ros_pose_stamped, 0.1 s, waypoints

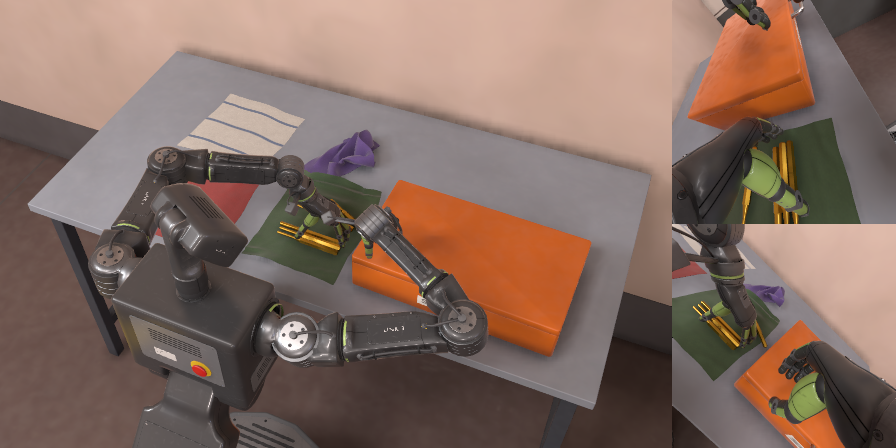R 413 -220 179, 0 3 -100, 98 21 0, 36, tips 15 21 124, 21 73 125, 4 72 126, -12 73 121, -27 75 109. L 477 -51 57, -13 14 -98, -33 93 18, 96, tips 15 12 123, 21 -106 124, 4 -107 125, -12 -107 122, -27 -103 103. Base. Camera -691 -660 1562, 61 29 -74, 41 -91 -2
right_pose: {position: {x: 0.4126, y: -0.2198, z: 0.1787}, orientation: {x: -0.628, y: -0.778, z: -0.012, w: 0.012}}
right_gripper: {position: 0.0363}
right_thumb: {thumb_x: 0.0155, thumb_y: 0.0210, thumb_z: 0.1243}
right_index: {index_x: 0.0209, index_y: 0.0725, index_z: 0.1255}
right_middle: {middle_x: 0.0040, middle_y: 0.0721, middle_z: 0.1255}
right_ring: {ring_x: -0.0124, ring_y: 0.0728, ring_z: 0.1214}
right_little: {little_x: -0.0274, little_y: 0.0749, little_z: 0.1093}
left_pose: {position: {x: 0.4773, y: -0.0508, z: 0.0566}, orientation: {x: 0.171, y: -0.981, z: -0.080, w: 0.051}}
left_gripper: {position: 0.0960}
left_thumb: {thumb_x: 0.0151, thumb_y: 0.0124, thumb_z: 0.1230}
left_index: {index_x: 0.0208, index_y: -0.1059, index_z: 0.1241}
left_middle: {middle_x: 0.0040, middle_y: -0.1068, middle_z: 0.1251}
left_ring: {ring_x: -0.0123, ring_y: -0.1069, ring_z: 0.1216}
left_little: {little_x: -0.0274, little_y: -0.1029, little_z: 0.1030}
base: {forward: 0.0000, left: 0.0000, turn_left: 0.000}

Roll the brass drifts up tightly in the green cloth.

right_pose: {position: {x: 0.4128, y: -0.2200, z: 0.1787}, orientation: {x: -0.627, y: -0.778, z: -0.011, w: 0.014}}
right_gripper: {position: 0.0362}
right_thumb: {thumb_x: 0.0154, thumb_y: 0.0211, thumb_z: 0.1243}
right_index: {index_x: 0.0214, index_y: 0.0734, index_z: 0.1256}
right_ring: {ring_x: -0.0124, ring_y: 0.0733, ring_z: 0.1212}
right_little: {little_x: -0.0273, little_y: 0.0742, little_z: 0.1094}
left_pose: {position: {x: 0.4881, y: -0.0543, z: 0.0501}, orientation: {x: 0.067, y: -0.993, z: -0.083, w: 0.042}}
left_thumb: {thumb_x: 0.0152, thumb_y: 0.0121, thumb_z: 0.1232}
left_index: {index_x: 0.0209, index_y: -0.1065, index_z: 0.1242}
left_middle: {middle_x: 0.0040, middle_y: -0.1066, middle_z: 0.1251}
left_ring: {ring_x: -0.0123, ring_y: -0.1065, ring_z: 0.1215}
left_little: {little_x: -0.0278, little_y: -0.1047, little_z: 0.1018}
base: {forward: 0.0002, left: 0.0000, turn_left: 0.000}
